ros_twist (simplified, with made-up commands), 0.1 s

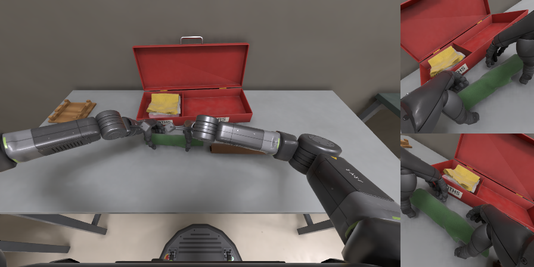R 476 60 884, -1 24 -97, 99 12 2, 80, tips 15 -1 124, 21 94 125, 4 94 125, -13 95 122, -28 95 107. L 482 185 883, -4 -24 -97, -97 23 -2, 74, tips 15 -3 124, 21 -91 125, 4 -92 125, -13 -91 122, -28 -93 108. Base. Head 0 49. Camera 84 2 1398, 64 0 -77, 0 -100 0

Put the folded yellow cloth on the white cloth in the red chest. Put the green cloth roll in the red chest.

right_twist: {linear: {x: -0.006, y: 0.003, z: -0.015}, angular: {x: 0.00, y: 0.00, z: 0.00}}
right_gripper: {position: 0.080}
right_thumb: {thumb_x: 0.000, thumb_y: 0.000, thumb_z: 0.000}
right_index: {index_x: 0.000, index_y: 0.000, index_z: 0.000}
right_middle: {middle_x: 0.000, middle_y: 0.000, middle_z: 0.000}
right_ring: {ring_x: 0.000, ring_y: 0.000, ring_z: 0.000}
right_little: {little_x: 0.000, little_y: 0.000, little_z: 0.000}
left_twist: {linear: {x: 0.002, y: 0.003, z: -0.008}, angular: {x: 0.00, y: 0.00, z: 0.00}}
left_gripper: {position: 0.074}
left_thumb: {thumb_x: 0.000, thumb_y: 0.000, thumb_z: 0.000}
left_index: {index_x: 0.000, index_y: 0.000, index_z: 0.000}
left_middle: {middle_x: 0.000, middle_y: 0.000, middle_z: 0.000}
left_ring: {ring_x: 0.000, ring_y: 0.000, ring_z: 0.000}
left_little: {little_x: 0.000, little_y: 0.000, little_z: 0.000}
cmd_vel: {linear: {x: 0.000, y: 0.000}, angular: {z: 0.00}}
head: {pan: 0.00, tilt: 0.00}
